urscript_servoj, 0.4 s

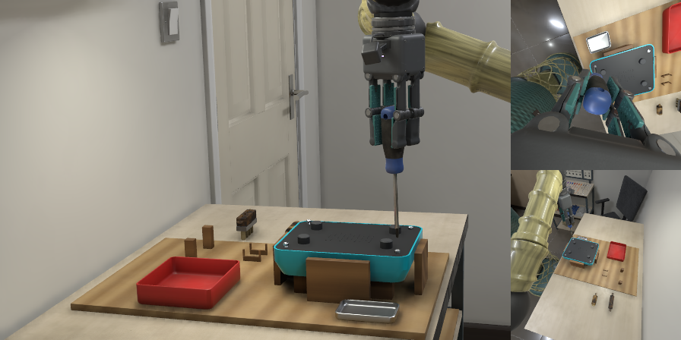R joints 109 19 105 112 -65 -101 -135, 509 113 1129, 0 1 -100, 80 -61 -1, 31. Torso joints 530. Base. Camera 394 1362 1339, 25 -95 -20, -97 -25 -4
servoj([1.9032, 0.3276, 1.8245, 1.9564, -1.1316, -1.7631, -2.3481])
rq_move(185)
set_torso([0.530])
set_base([0.000, 0.000, 0.0000])

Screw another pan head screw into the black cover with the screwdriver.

servoj([1.9278, 0.3369, 1.7810, 1.9662, -1.1243, -1.7222, -2.3579])
rq_move(255)
set_base([0.000, 0.000, 0.0001])
